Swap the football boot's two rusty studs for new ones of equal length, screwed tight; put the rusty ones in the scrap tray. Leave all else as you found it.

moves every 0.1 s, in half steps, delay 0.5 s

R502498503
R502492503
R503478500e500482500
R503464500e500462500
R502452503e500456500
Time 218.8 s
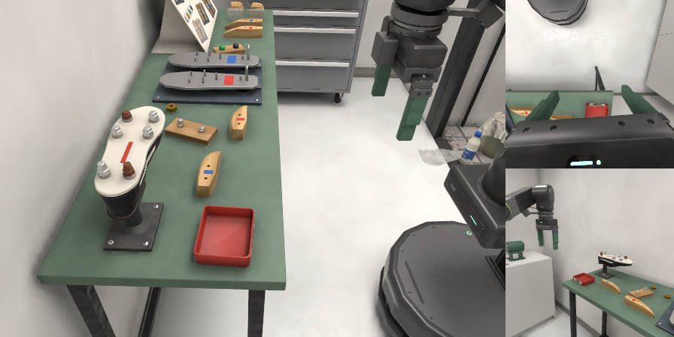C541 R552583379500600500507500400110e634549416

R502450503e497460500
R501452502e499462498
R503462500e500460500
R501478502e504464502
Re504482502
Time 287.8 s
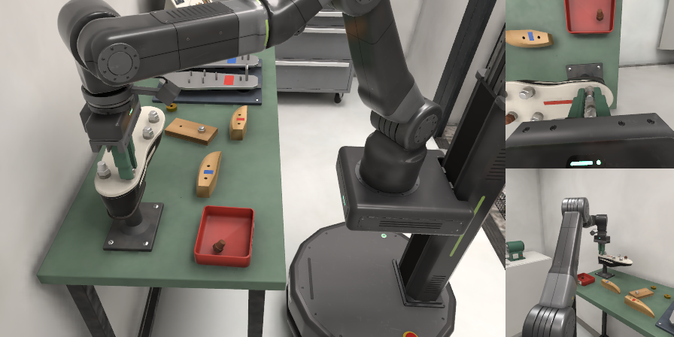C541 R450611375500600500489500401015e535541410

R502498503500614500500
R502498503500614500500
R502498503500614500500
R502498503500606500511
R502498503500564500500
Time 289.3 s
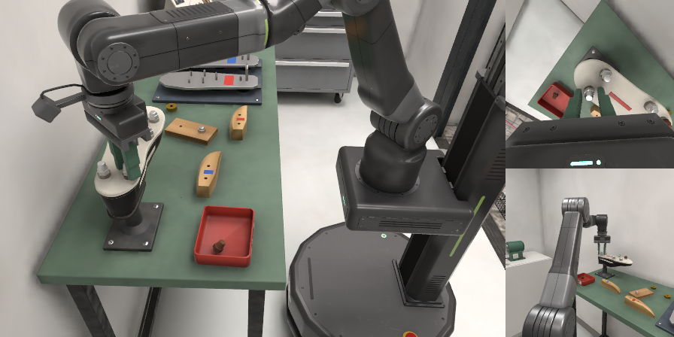C541 R449611375500600500430500571026e535541410

R502498503498390501500
R503498500498390501500
R503498500500392500500
R501498502500392500500
R501498502500390500500
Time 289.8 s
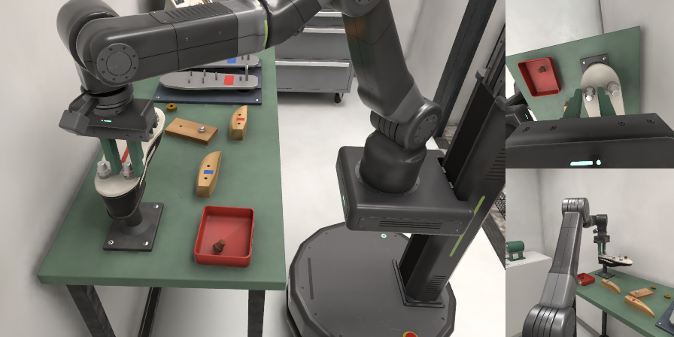C541 R449611375500600500400500503026e534542410

R502498503500390500500
R502498503500392500500
R502498503500392500500
R503498500501390502500
R503498500501390502500
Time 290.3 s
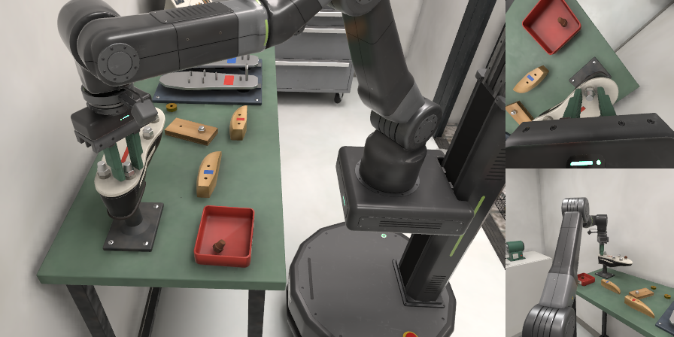C541 R449611375500600500448500415026e535541410

R501498502500390500500
R501498502500390500500
R501498502500392500500
R504498502500392500500
R502498503500398500473
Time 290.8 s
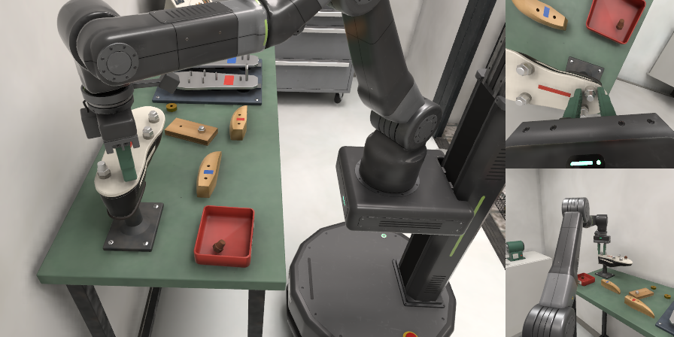C541 R449611375500600500548500412026e535541410

R501498502500436500500
R501498502
hold
hold
hold
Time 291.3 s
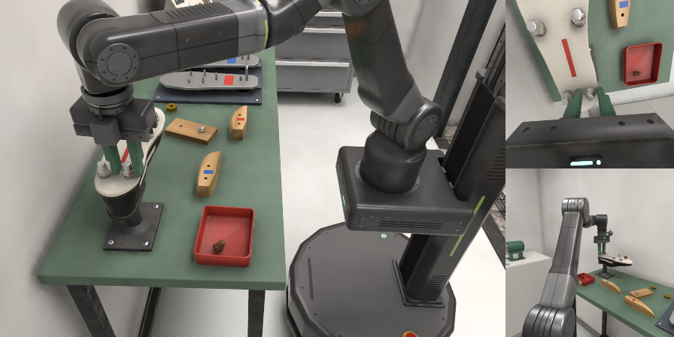C541 R449611375500600500599500487026e535541410

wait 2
R501498502498546501500
R501498502498592501500
R501498502500606500500
R501498502500608500500
R501498502500608500500
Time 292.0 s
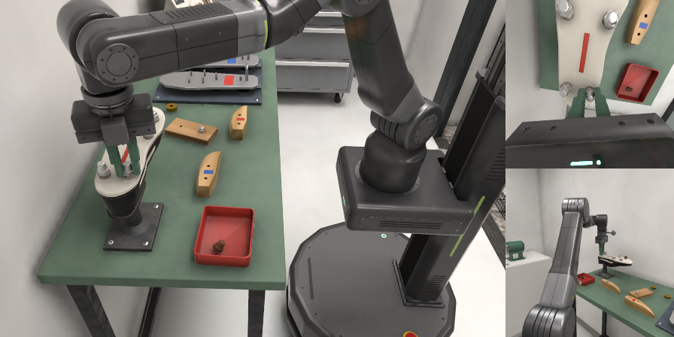C541 R449611375500600500597500525015e534542410

R501498502500608500500
R501498502500608500500
R501498502500608500500
R501498502500608500500
R501498502500608500500
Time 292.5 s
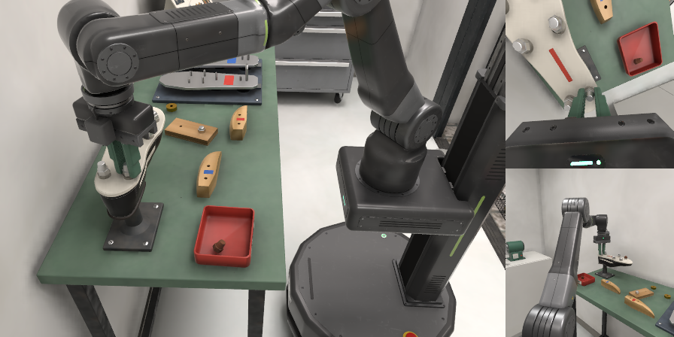C541 R449611375500600500592500461015e534542410

R501498502500608500500
R501498502500608500500
R501498502500608500500
R501498502500608500500
R502498503500608500500
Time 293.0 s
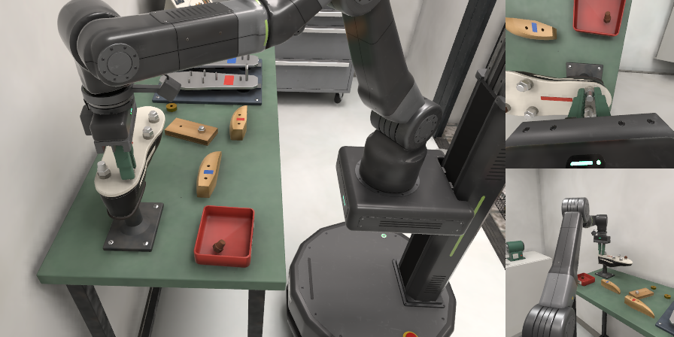C541 R450611375500600500503500400015e535542410

R502498503500606500500
R502498503500592500500
R502498503500574500500
R502498503500554500500
R502498503500538500500
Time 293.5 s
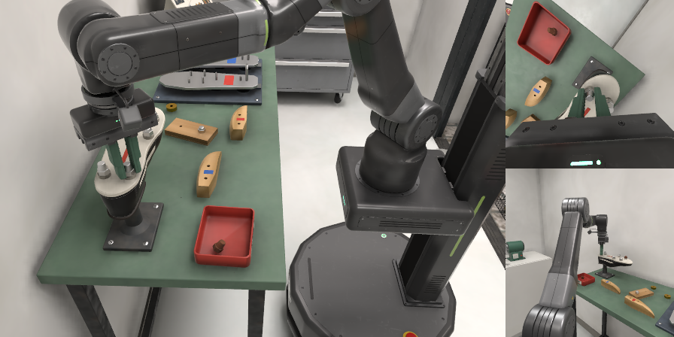C541 R450611375500600500416500446015e535541410

R501498502500530500500
R501498502500524500500
R501498502500514500500
hold
hold
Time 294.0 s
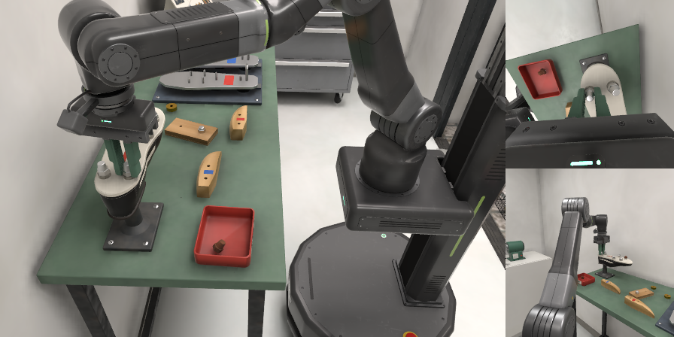C541 R449611375500600500402500517015e535541410

R501498502500504500510
hold
hold
hold
hold
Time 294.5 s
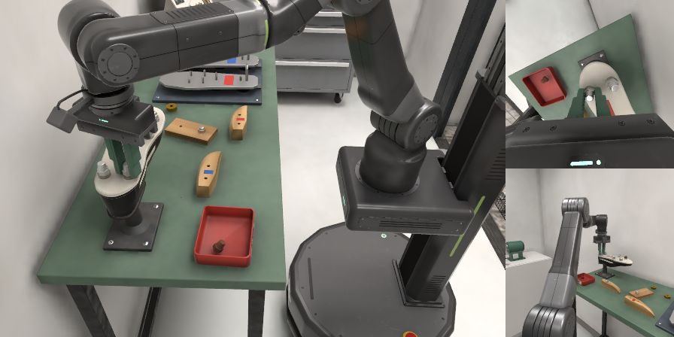C541 R449611375500600500406500535017e535541410

hold
R504486502
R504466502
R500444510
R494430526500502500500
R489434551500506500500
R483454577500508500500
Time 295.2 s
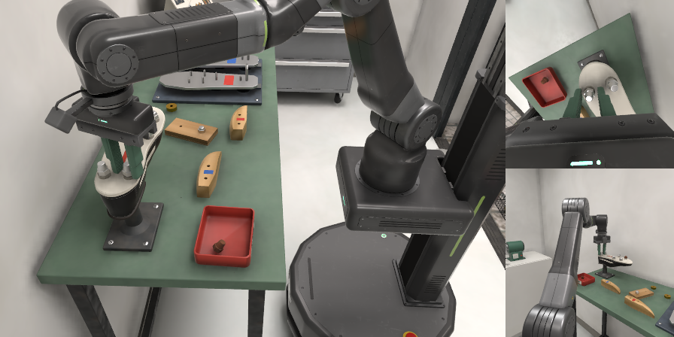C541 R449611375500600500407500536027e534542410

R479476593500510500500
R475492598500512500500
R477504596500512500500
R478514594500512500500
R481522581501510502500
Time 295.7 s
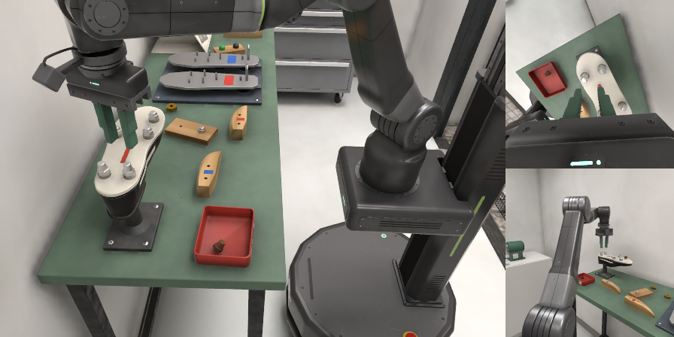C541 R448598378500600500407500538027e535540413

R484528565501508502500
R491530543500506500500
R497532524
R500522510
R502508503
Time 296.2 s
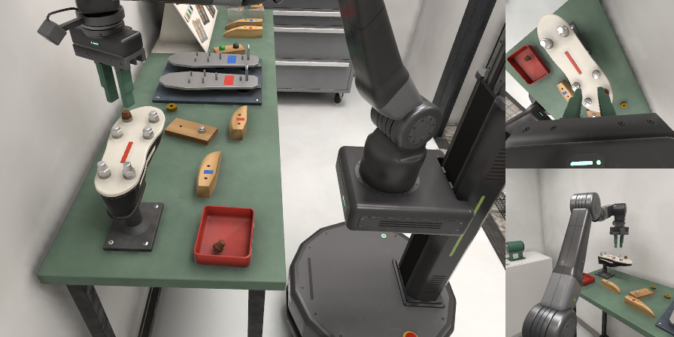C541 R441596406500600499412501548027e532538424

hold
hold
hold
hold
R502498499
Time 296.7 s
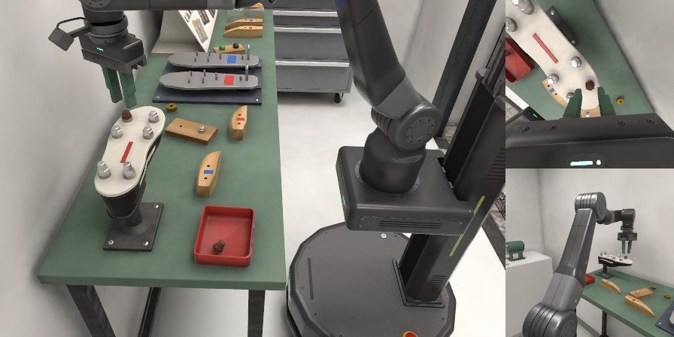C541 R439604417500600500415501552027e531539428

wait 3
R501510502
R501522502500498500500
R501524502
R503522500500498500500
R503516500
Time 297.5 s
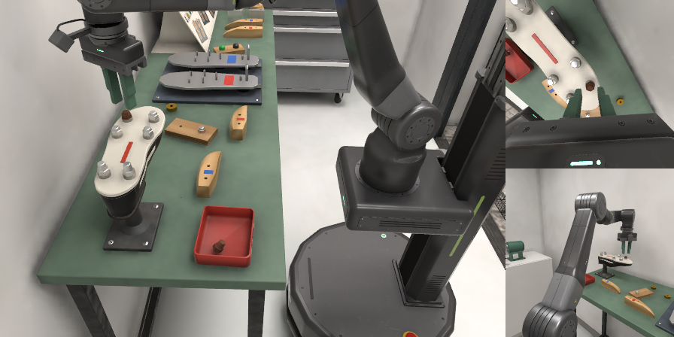C541 R439604416500600500415500552027e531539428

R503512500
hold
hold
R501498502500500500473
hold
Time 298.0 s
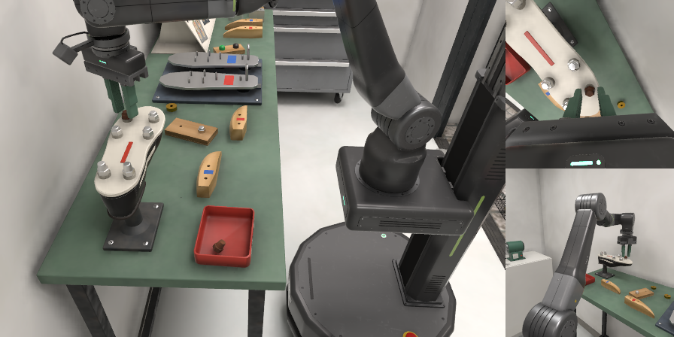C541 R439609416500600500414500551027e530539427

hold
hold
hold
hold
hold
hold
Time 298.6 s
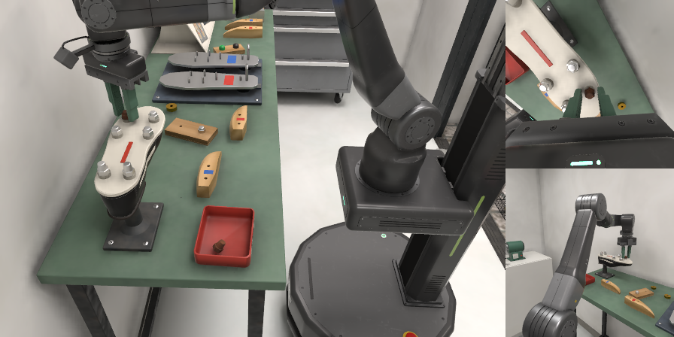C541 R439611416500600500414500551027e530539427

R503498500500454503500
R503498500500410503500
R503498500500394500500
R504498502500392500500
R504498502500392500500
R504498502500394500500
R503498500500394500500
